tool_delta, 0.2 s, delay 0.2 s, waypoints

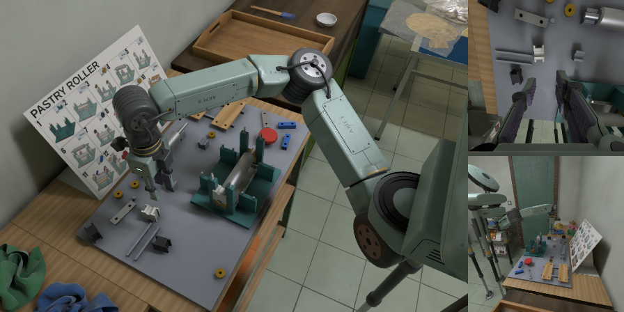R -176 698 476, 1 100 0, 35 0 94, 32. Camera 845, 0 77 63, 100 0 0

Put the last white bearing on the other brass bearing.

R535483565500502497505
